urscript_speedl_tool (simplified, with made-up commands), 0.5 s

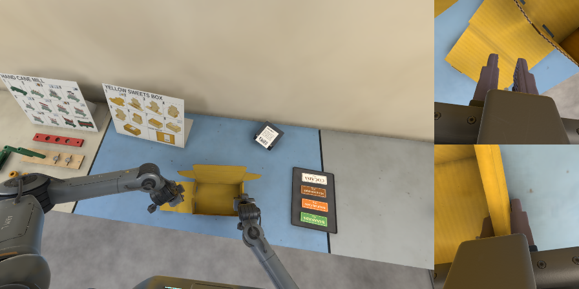R 124 920 63, 1 94 33, 100 1 -5, 13. L -174 824 75, 6 100 6, 50 2 -86, 22. Base. Camera 943, 0 93 36, 100 0 0

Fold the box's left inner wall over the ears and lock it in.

right: speedl(in_tool([0.000, 0.000, 0.000, 0.00, 0.00, 0.00]), a=5)
right: rq_move(232)
left: speedl(in_tool([-0.079, -0.057, 0.004, 0.08, 0.15, -1.13]), a=5)
left: rq_move(255)
set_base([0.000, 0.000, 0.000])
